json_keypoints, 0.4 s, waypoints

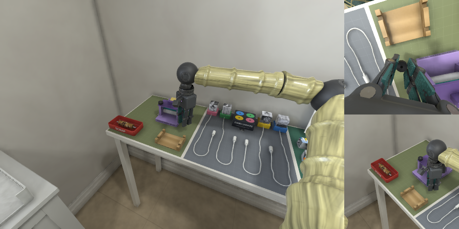R 632 -340 69, 0 0 -100, 99 16 0, 23. Base. Head -25 34. Camera 131 -39 497, 75 -35 -56, -42 -91 0
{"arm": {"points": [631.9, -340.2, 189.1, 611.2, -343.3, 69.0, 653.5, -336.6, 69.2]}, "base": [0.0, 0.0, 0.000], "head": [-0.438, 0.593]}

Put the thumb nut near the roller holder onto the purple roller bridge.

{"arm": {"points": [657.0, -347.3, 259.6, 650.4, -354.6, 139.6, 664.1, -340.0, 139.7]}, "head": [-0.436, 0.594]}
